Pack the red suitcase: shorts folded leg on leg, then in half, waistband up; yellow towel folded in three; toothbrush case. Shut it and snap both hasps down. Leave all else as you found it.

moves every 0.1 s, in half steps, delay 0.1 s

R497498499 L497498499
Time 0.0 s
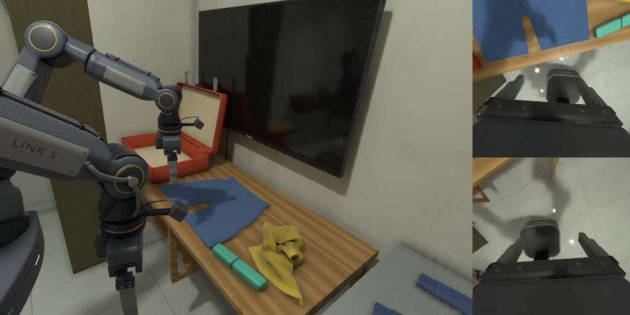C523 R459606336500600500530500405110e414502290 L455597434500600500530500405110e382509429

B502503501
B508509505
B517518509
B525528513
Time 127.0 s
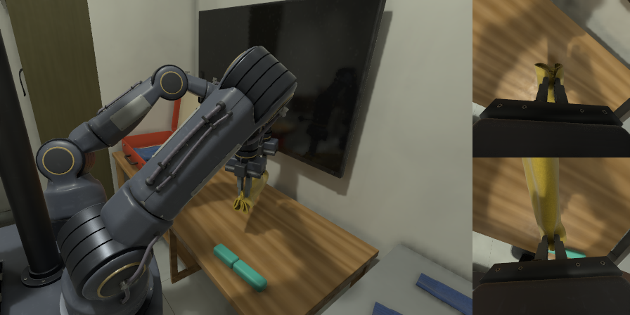C523 R511608425504600507590499457011e507515350 L530608469507599510590498456011e454529438

R482492505502526499500e493498507 L518490487503524498500
R480492506502524499500 L516492485503524498500
R483492506500524500500 L518492484503524498500
R481492507500524500500 L519492481503524498500
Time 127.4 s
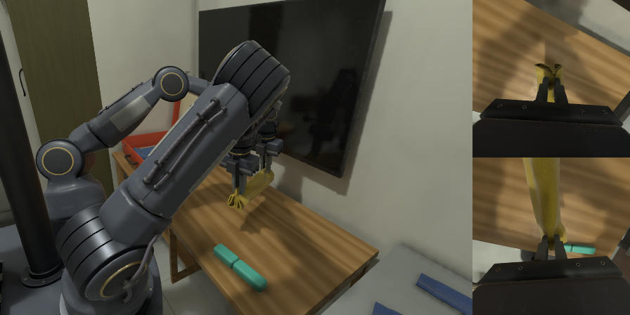C523 R507606426506600507581499441011e505514351 L534606466511599512581498441011e455530437

R482494509502526499500 L517494482505524497500
R480496510502526499500 L517494482505524497500
R482496509502524499500 L516494480503524498500
R486496509502518499500 L513498483504520500500
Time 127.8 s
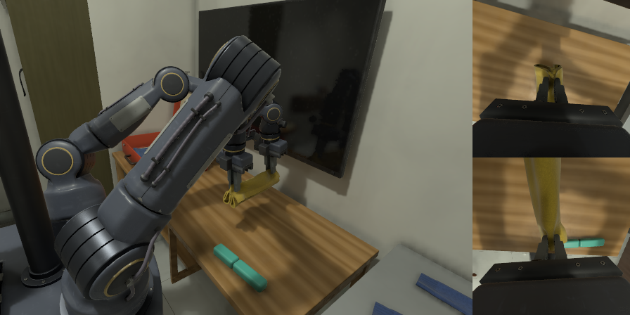C523 R504605428508600506569499427011e502513354 L539605462515598512569499428011e456530436

R490498506501514502500 L509498487503514498500
R492498503501510502500 L506498491502510499500
R494498502500506500500 L502498496
hold
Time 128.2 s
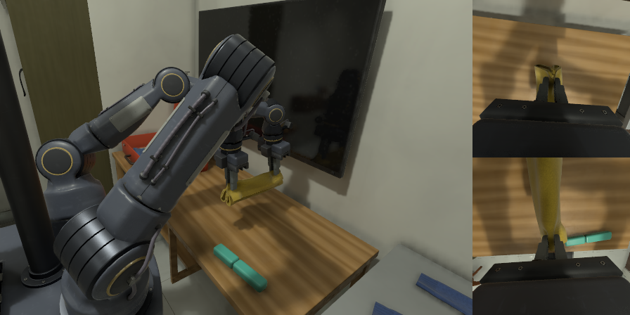C523 R502605430508599506562500422011e501513355 L541605460516598512562500422011e456531435

L499498498502502499500
hold
hold
hold
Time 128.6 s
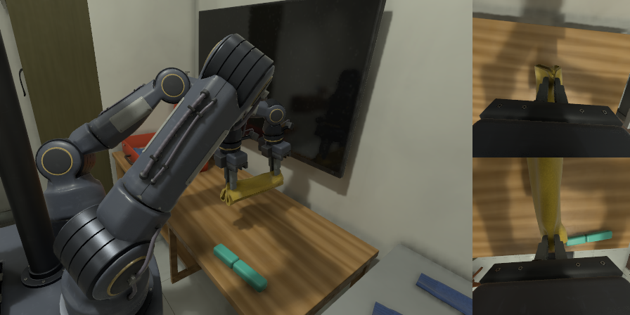C523 R502605430508600506562500422011e501513356 L541605460516598513562500421011e456530435

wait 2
Le498508515
Le497510525
Le496510527
hold
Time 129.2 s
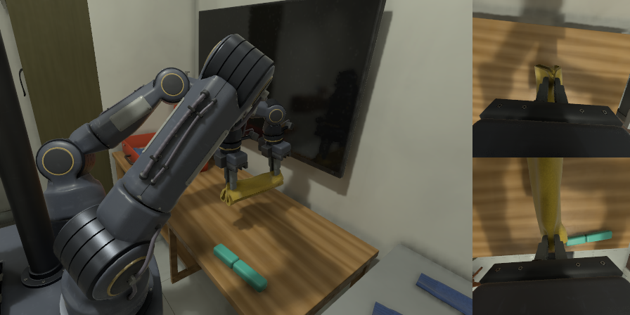C523 R502605430508600506562500422011e501513356 L541605460516598513562500421011e455531439

hold
hold
hold
B500505500
B499512500
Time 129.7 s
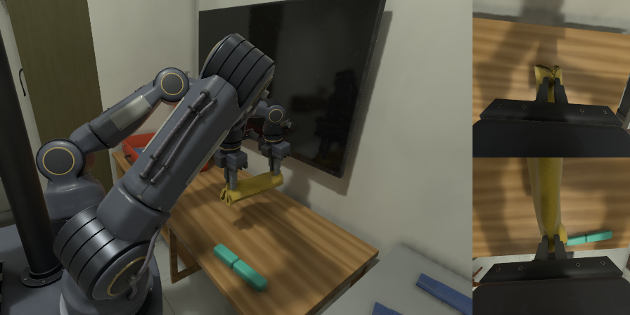C523 R502605430508600506562500422011e500513356 L541605460516598513562500421011e455531440

B498521499
B498529499
B498536500
B497543500
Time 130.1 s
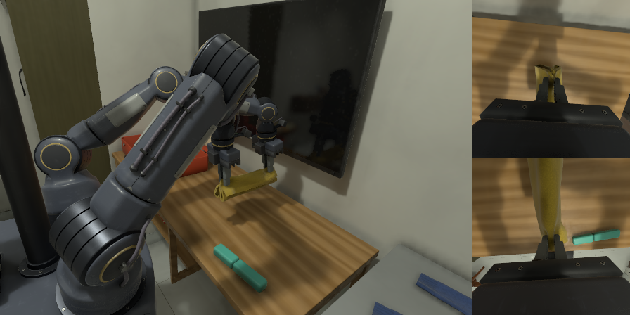C523 R494605439508600506562500421011e492513365 L533605469516598513562500421011e447531448

B496549499
B496555499
B496559499
B495565499
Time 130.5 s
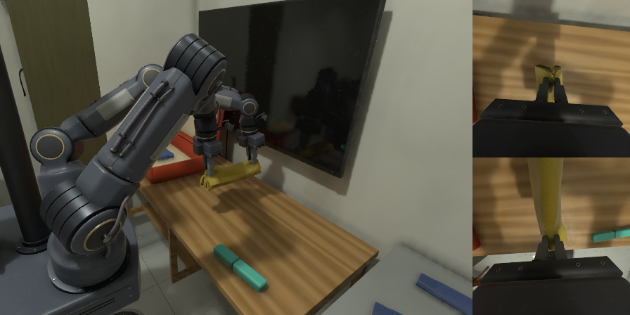C523 R479605456508600506562500421011e477513382 L518605485516598513561500421011e432531465

B495568499
B495571499
B495571499
B495571499
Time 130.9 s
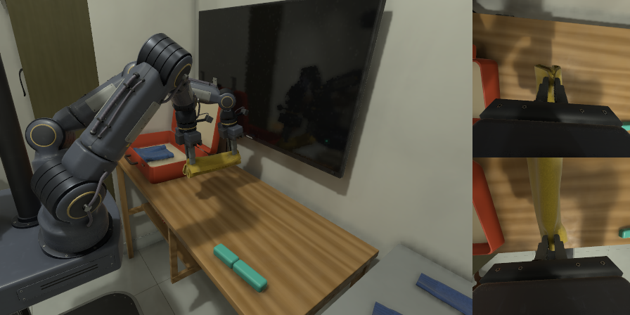C523 R458605478508600506561500421011e457513404 L498605508516598513561500421011e412531488

B495570499
B495568499
B495565499
B495562499
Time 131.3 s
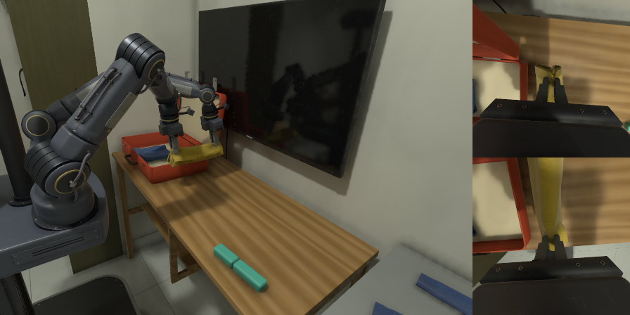C523 R438605500508600506561500421011e437513426 L478605530516598512561500421011e392532510

B496558499
B496552499
B496547499
L499498498 B497540499
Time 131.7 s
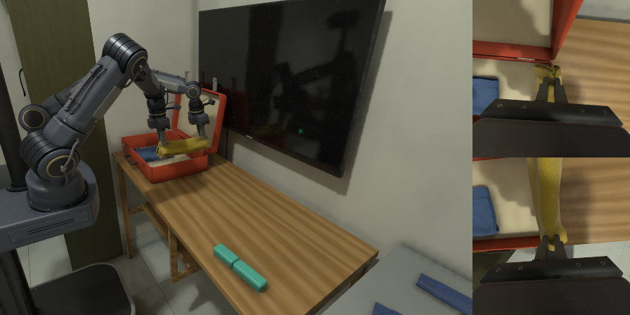C523 R423605518508600506561500421011e421513443 L462605547516598512561500420011e377532528

B498534500
B498527500
B499518500
B499510500
